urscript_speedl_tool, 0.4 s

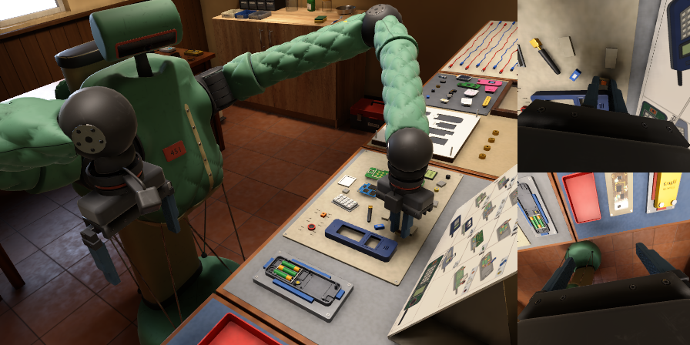R -214 400 434, 0 100 0, -57 0 -82, 110. L 255 629 682, 0 100 0, 60 0 -80, 17. Camera 659, -6 54 84, 99 11 0

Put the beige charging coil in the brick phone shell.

speedl(in_tool([0.000, 0.000, 0.000, 0.00, 0.00, 0.00]), a=5) # right
rq_move(0) # right
speedl(in_tool([-0.117, -0.054, -0.066, 0.00, 0.00, 0.60]), a=5) # left
rq_move(224) # left
